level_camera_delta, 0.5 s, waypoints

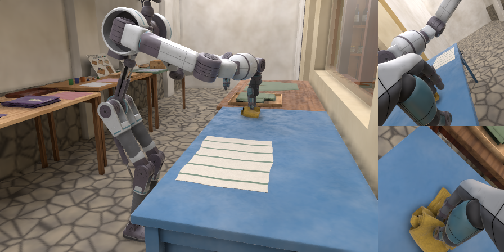R 368 407 1762, -7 83 -55, 15 56 82, 6, tips 23 42 154, 30 69 154, 6 67 155. L 237 309 1993, -4 91 -41, 10 42 90, 52, tips 21 -22 153, 30 -94 155, 6 -95 154. Base. Camera 1272, 0 28 96, 100 2 0

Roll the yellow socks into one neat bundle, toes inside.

R500508501488495504530t499487500i500518500m500519500 L500500500500500500501t500500500i500500500m500499501 B500500500
